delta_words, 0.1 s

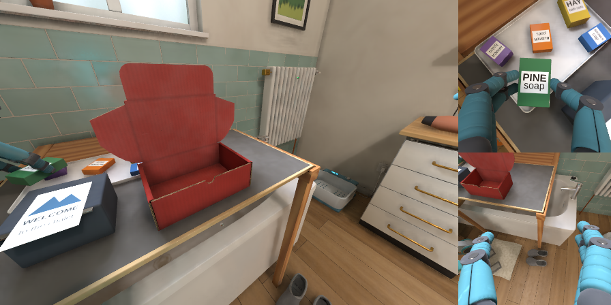R 422 44 255, -60 63 49, 63 0 77, 126, tips 0 -75 146, 12 74 147, -12 74 147. L -433 183 286, 8 86 51, 99 0 -15, 46, tips 0 31 146, 12 -31 147, -12 -31 147. Base. Head 4 27. Camera 280, 0 46 89, 100 0 0

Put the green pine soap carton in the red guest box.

R down 1 tipaway 0t500500500i500500500m500500500 L right 21 up 29 near 19 tipaway 4 cw 7 tipright 1 close 15t500490498i500507499m500508499 B500500500
